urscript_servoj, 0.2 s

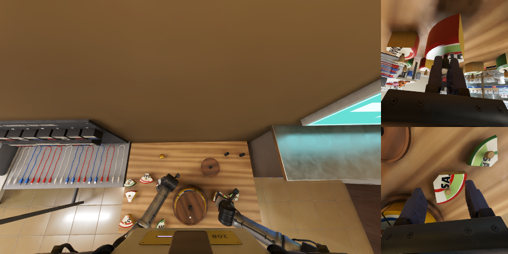R joints -23 36 -59 106 -22 -67 -77, 91 -203 980, 27 -15 -95, -48 -88 0, 64. L joints -21 6 -27 91 -22 -94 147, 147 193 959, -21 45 -87, -90 -43 0, 12. Torso joints 755. Base. Head 0 69. Camera 216 0 1878, 36 0 -93, 0 -100 0
servoj([-0.3946, 0.6319, -1.0232, 1.8520, -0.3924, -1.1719, -1.3395]) # right
rq_move(82) # right
servoj([-0.3726, 0.1044, -0.4725, 1.5827, -0.3804, -1.6413, 2.5713]) # left
rq_move(223) # left
set_torso([0.755])
set_base([0.000, 0.000, 0.0000])
set_head([-0.0012, 1.2000])

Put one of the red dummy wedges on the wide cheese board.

servoj([-0.3950, 0.6312, -1.0235, 1.8471, -0.3938, -1.1687, -1.3377]) # right
servoj([-0.4525, 0.1382, -0.4989, 1.8131, -0.4166, -1.7731, 2.4986]) # left
rq_move(252) # left
set_torso([0.756])
set_base([0.000, 0.000, 0.0001])
set_head([-0.0034, 1.2002])
